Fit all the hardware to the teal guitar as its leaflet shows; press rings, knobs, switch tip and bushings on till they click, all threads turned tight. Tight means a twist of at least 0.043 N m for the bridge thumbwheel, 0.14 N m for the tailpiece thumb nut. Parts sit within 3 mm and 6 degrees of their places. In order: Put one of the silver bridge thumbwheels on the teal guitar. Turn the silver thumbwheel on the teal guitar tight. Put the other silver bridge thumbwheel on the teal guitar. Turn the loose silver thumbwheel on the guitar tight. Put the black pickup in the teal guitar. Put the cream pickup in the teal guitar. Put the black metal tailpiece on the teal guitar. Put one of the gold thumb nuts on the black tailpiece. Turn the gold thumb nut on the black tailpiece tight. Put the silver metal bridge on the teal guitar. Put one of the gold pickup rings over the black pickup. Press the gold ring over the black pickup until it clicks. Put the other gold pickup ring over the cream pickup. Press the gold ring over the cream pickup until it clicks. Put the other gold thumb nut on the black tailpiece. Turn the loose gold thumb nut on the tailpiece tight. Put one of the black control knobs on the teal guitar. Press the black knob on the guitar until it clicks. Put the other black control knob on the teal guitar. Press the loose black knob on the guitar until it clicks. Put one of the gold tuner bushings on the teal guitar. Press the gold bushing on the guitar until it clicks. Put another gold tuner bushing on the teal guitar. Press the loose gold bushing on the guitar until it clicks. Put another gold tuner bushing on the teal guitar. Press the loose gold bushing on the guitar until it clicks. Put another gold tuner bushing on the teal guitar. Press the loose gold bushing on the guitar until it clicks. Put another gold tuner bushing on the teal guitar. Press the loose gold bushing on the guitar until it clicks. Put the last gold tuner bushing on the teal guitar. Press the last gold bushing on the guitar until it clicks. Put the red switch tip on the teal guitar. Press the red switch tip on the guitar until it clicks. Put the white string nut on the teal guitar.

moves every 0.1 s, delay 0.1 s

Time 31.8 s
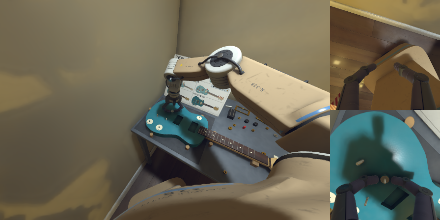C548 R511634364499600500600501508025t500479630i500520630e543539325 L420727208500600500521500598040t500528646i500472647e402603210 E480549

hold
Rt500506500i500495500
hold
hold
Rt500503500i500495500
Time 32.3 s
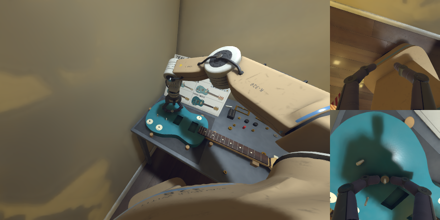C548 R511633364500600500600500508016t500484630i500516630e543539325 L420727208500600500521500598040t500528646i500472647e402603210 E480549

Rt500497500i500495500
Rt500499499i500498499
Rt500503497i500494496
Rt500507496i500490494
R501499498500503500500t500507496i500489493
R501499498500515500500t500506497i500489495
R501499499500530500500t500507497
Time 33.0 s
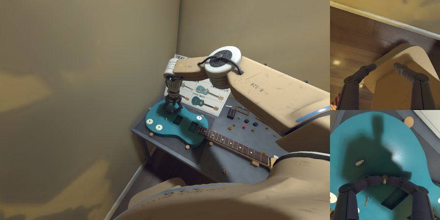C548 R511634364500600500600500503012t500485629i500513630e543540325 L420727208500600500521500598040t500528646i500472647e402603210 E480549

R501499499500542500500i500488494
R501499498501549500500t500508497i500487494
R501499498501551500500i500487493
R501500499500551501500
R501500499500553501500
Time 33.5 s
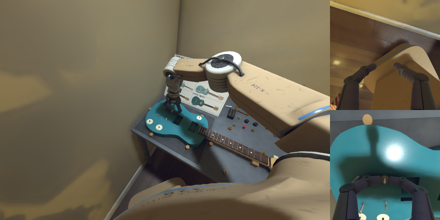C548 R511633364500600501570501429012t500485629i500514630e544544325 L420727208500600500521500598040t500528646i500472647e402603210 E480549

R501500498500553500500
R501500498500553500500e496502500
R501500498500552500500
R501500499500553501500e499500500
R501500499500553501500
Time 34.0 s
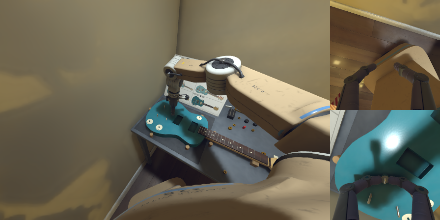C548 R511633364500600501480501402012t500485630i500514630e544545325 L420727208500600500521500598040t500528646i500472647e402603210 E480549

R501500499500553500500e495501498
R501500499500552500500
R501500499500553500500e496500498
R501500499500553501500
R501500499500552500500e495500498
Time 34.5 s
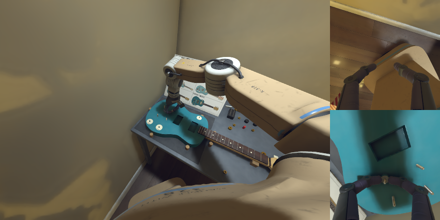C548 R511633364500600501407501462012t500485630i500514630e543545325 L420727208500600500521500598040t500528646i500472647e402603210 E480549

R501500499500552500500
R501500499500552500500e495502497
R501500499500552501500
R501500499500553501500e497500500
R501500499500553500500e497498498
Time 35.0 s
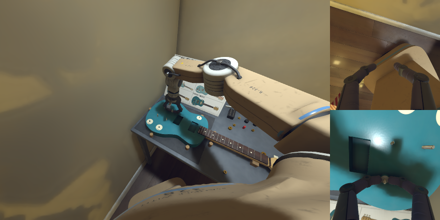C548 R511633364500600500417500556012t500485629i500514630e541545324 L420727208500600500521500598040t500528646i500472647e402603210 E480549

R501500499500552500500
R501500499501551500500e498502499
R502500499501546500500
R502500499500537501500t500505497i500490495
R502500499500522500500t500502499i500496498
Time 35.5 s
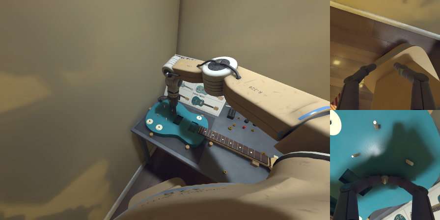C548 R511633364501600500492500600012t500485630i500514630e541546324 L420727208500600500521500598040t500528646i500472647e402603210 E480549

R501500499500508500500t500499500i500501500
Rt500497500i500503500
Rt500495500i500506500
Rt500494500i500507500
R502499498i500505500
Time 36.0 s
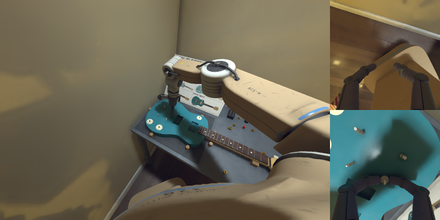C548 R511634364501600500506500600020t500481629i500517630e540547324 L420727208500600500521500598040t500528646i500472647e402603210 E480549

Rt500499500
R502498498500497500500t500500501
R501498498500485500500
R501498498500470500500e502494501
R501499498500458500500
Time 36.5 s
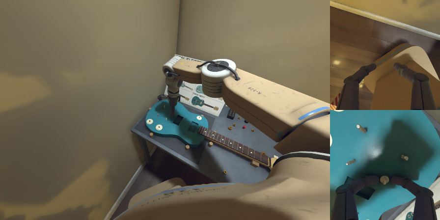C548 R511634364501600500491500600026t500479630i500521630e541545324 L420727208500600500521500598040t500528646i500472647e402603210 E480549

R502499498500451500500
R502498499500448500500
R502499499500448500500
R501499499500448500500
R502499498500447500500
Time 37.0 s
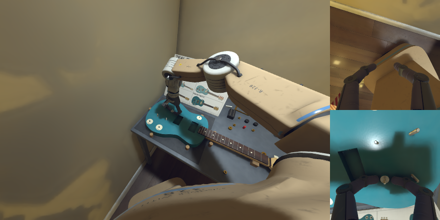C548 R511634364501600500415500552026t500479630i500521630e542541325 L420727208500600500521500598040t500528646i500472647e402603210 E480549

R502498498500448500500
R502498499500447500500e500498500
R500498499500448500500
R501499498500447500500e500503500
R501499499500448500500
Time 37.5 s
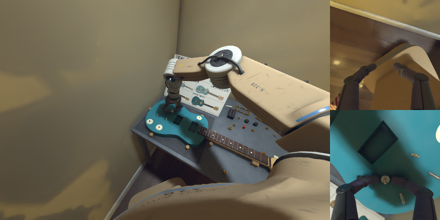C548 R511634364500600501409501458026t500479630i500521630e543539325 L420727208500600500521500598040t500528646i500472647e402603210 E480549

R502499499500448500500e499502501
R501498499500447500500
R501499498500448500500e498503500
R501499499500447500500
R502499499500448500500e498503499
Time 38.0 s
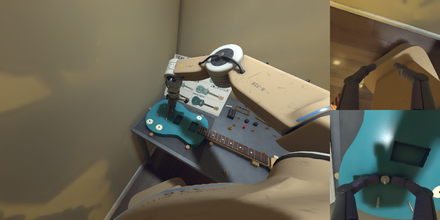C548 R511634364499600501483501402026t500479630i500521630e544539326 L420727208500600500521500598040t500528646i500472647e403603210 E480549

R501498499501447500500
R501499499501447500500e499502500
R501498499500448500500
R502499499500447499500e495503499
R501498499500447500500
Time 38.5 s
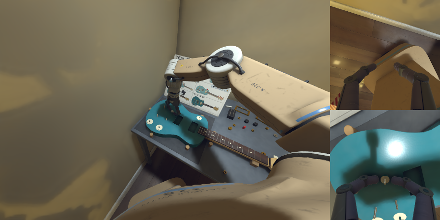C548 R511634364499600500572501431026t500479630i500521630e543539325 L420727208500600500521500598040t500528646i500472647e403603210 E480549

R501499498500449500500e499504499
R501498499500453500500
R502500498500461500500e497503500
R501498499500478500500
R501499499500493500500
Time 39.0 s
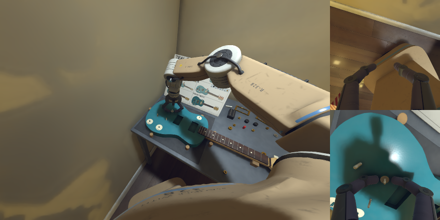C548 R511634364500600500600500506026t500479630i500521630e543539325 L420727208500600500521500598040t500528646i500472647e403603210 E480549

hold
hold
Rt500505500i500495501
hold
Ri500495500
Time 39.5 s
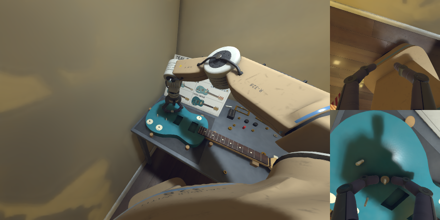C548 R511634364500600500600500508020t500482630i500518631e543539325 L420727208500600500521500598040t500528646i500472647e403603210 E480549

Rt500503500i500495500
Ri500495500
Rt500498499i500499499
Rt500501498i500495497
Rt500505496i500490494
R501499499500502500500t500507496i500487493
R501498499500515500500
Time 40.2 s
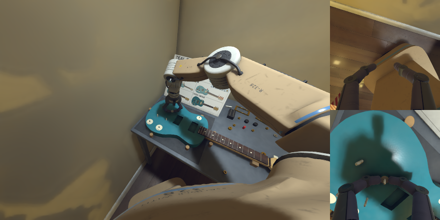C548 R511634364500600500600500507013t500484629i500514630e543540325 L420727208500600500521500598040t500528646i500472647e403603210 E480549

R500498498501530500500t500507497i500487494
R500498498501542501500
R500498498500549501500t500507497i500487493
R500499499499553500500
R500499499500552500500
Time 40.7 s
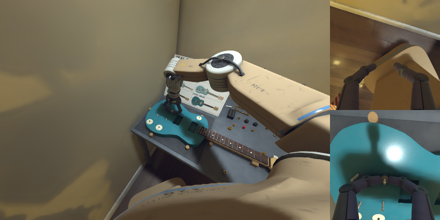C548 R511634364499600500576500435012t500485629i500514630e543543325 L420727208500600500521500598040t500528646i500472647e402603210 E480549

R500499499500552500500
R501499499500553501500
R500499499500553501500e500503500
R501499499500552500500
R500499499500554500500e496500499
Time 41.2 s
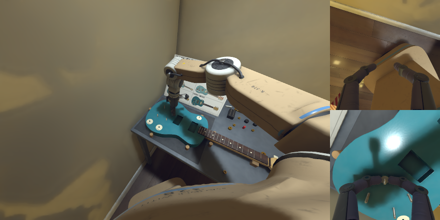C548 R511634364499600501490501401012t500485629i500514631e543546325 L420727208500600500521500598040t500528646i500472647e402603210 E480549

R501499499500553500500
R501499499500553501500e499499501
R501499499500553501500
R501499500500552500500e495500498
R501499500500553500500
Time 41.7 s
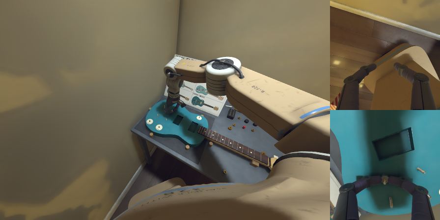C548 R511634364500600501412500453012t500485629i500514630e543545325 L420727208500600500521500598040t500528646i500472647e402603210 E480549

R501499499500553500500e496500498
R502499499500553501500
R502499499500553500500e496500498
R502499499500553500500
R502499499500553500500e496500498
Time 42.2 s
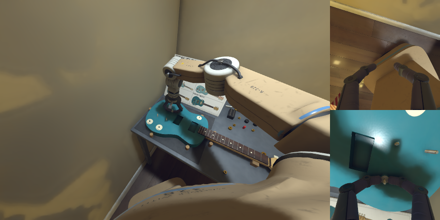C548 R511634364501600501412500548012t500485629i500513630e542546324 L420727208500600500521500598040t500528646i500472647e402603210 E480549

R502499499500551501500
R502499499500552501500e498500499
R502499498500552500500
R502499498500546500500e497502499
R502499498500537500500t500505497i500490495
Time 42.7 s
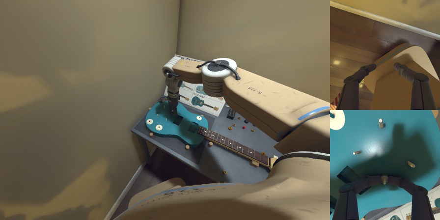C548 R511634364501600500486500599012t500485629i500513630e541546324 L420727208500600500521500598040t500528646i500472647e403603210 E480549

R502499498500522500500t500502499i500496498
Rt500499500i500501500
Rt500497500i500503500
Rt500494500i500505500
Rt500494501i500507500
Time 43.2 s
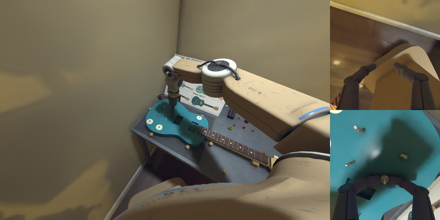C548 R511634364501600500505500600018t500482629i500516631e541546324 L420727208500600500521500598040t500528646i500472647e402603210 E480549

Rt500497500
Ri500503500
R501498499501498501500
R501498499501485500500
R501498498500470500500
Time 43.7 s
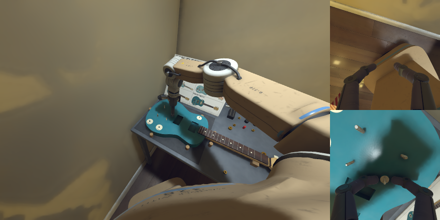C548 R511634364501600501496499600026t500479629i500521631e542546324 L420727208500600500521500598040t500528646i500472647e402603210 E480549

R500498498500458500500
R502499498500451500500
R502499499500449500500
R501499499500449500500e499490501
R501499498500448500500
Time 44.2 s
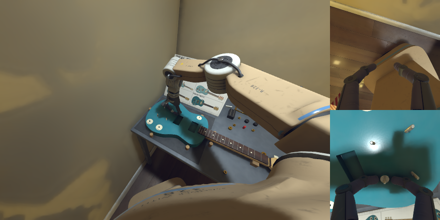C548 R511634364500600501421500561026t500479629i500521630e543542325 L420727208500600500521500598040t500528646i500472647e402603210 E480549

R501498498500447500500
R501498499500448500500
R501499499500448499500e497499498
R501498499500448500500e498502500
R501499499500448500500e499503499
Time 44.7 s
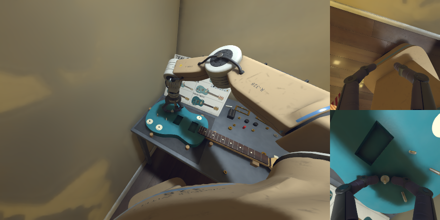C548 R511634364500600501405500468026t500479629i500521630e543539325 L420727208500600500521500598040t500528646i500472647e402603210 E480549

R502498499501447500500
R501499498500447500500e499501499
R501498499500447500500
R501499499500447500500e498503499
R501499499501447500500e500504500
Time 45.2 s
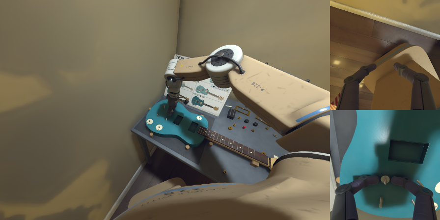C548 R511634364499600501474500404026t500479629i500521630e544539326 L420727208500600500521500598040t500528646i500472647e402603210 E480549

R502499498500447500500
R502498498500447499500e496501499
R501498499501448499500e496504499
R501499499500448500500
R501499499500448500500e497501499
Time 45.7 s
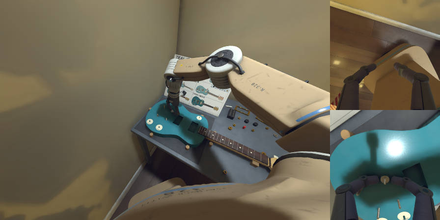C548 R511634364499600500565500424026t500479629i500521630e543539325 L420727208500600500521500598040t500528646i500472647e403603210 E480549

R501499499500447500500e496503499
R501499499500448500500e496504499
R501498499500454500500
R501499498500462500500e497502499
R501498499500478500500
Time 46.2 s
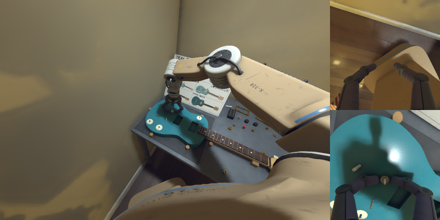C548 R511634364500600500600500502026t500479629i500521630e543539325 L420727208500600500521500598040t500528646i500472647e402603210 E480549

R502499499500493500500
hold
hold
Rt500506500i500495500
hold
Ri500495500
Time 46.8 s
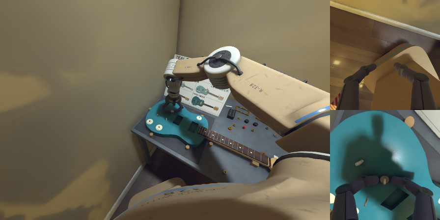C548 R511634364500600500600500508021t500481630i500519630e543539325 L420727208500600500521500598040t500528646i500472647e403603210 E480549

Rt500503500i500495500
Rt500497500i500495500
Rt500498500i500499500
Rt500501498i500496497
Rt500506497i500491494
Ri500492495
Rt500504499i500494498
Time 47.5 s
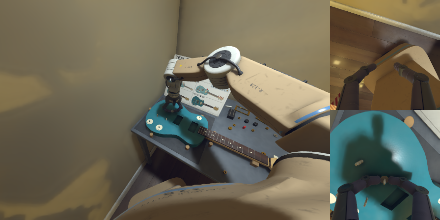C548 R511634364500600500600500508013t500484629i500513629e543539325 L420727208500600500521500598040t500528646i500472647e402603210 E480549

R500498499501508500500i500493498
R500498499501522500500i500493497
R501499498500536501500t500504499i500491496
R501500498500547501500t500505498i500490495
R501500498500552501500i500488494
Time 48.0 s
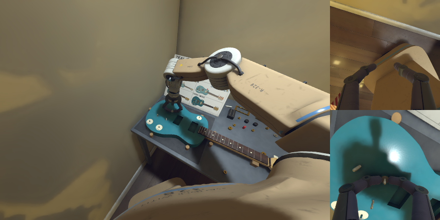C548 R511634364499600500595501470013t500485629i500514630e544541326 L420727208500600500521500598040t500528646i500472647e402603210 E480549

R500500498499553500500t500506497i500487493
R500500498499552500500
R500499498500552500500
R500499499500553501500t500506497e500504500
R500499499500553501500
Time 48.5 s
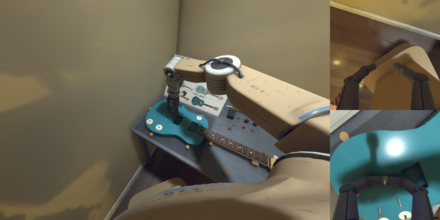C548 R511634364499600501529501404012t500485629i500514630e544545325 L420727208500600500521500598040t500528646i500472647e402603210 E480549

R500499499500553500500e498501498
R500500499500554500500
R500499499500553501500e499499500
R500499500500553501500
R500500500500553500500e495499498
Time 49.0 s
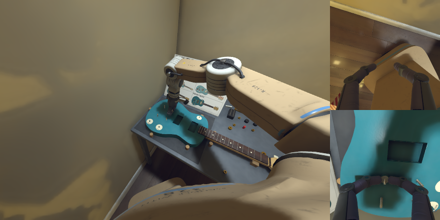C548 R511634364499600501437500423012t500485629i500514630e544546325 L420727208500600500521500598040t500528646i500472647e403603210 E480549

R501500500500553500500
R501499500500552501500e498500500
R501499500500553501500
R501499500500554500500e495500497
R501500500500554500500
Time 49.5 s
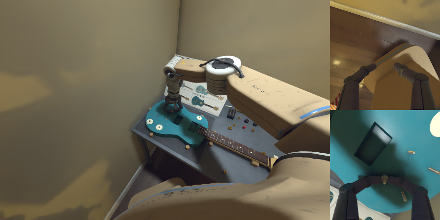C548 R510634364500600501400500509012t500485629i500513630e543545325 L420727208500600500521500598040t500528646i500472647e402603210 E480549

R502500500500553500500e495501498
R502500499500553501500
R502500499500552501500e498501499
R502500499500553501500e496500500
R502499499500549500500
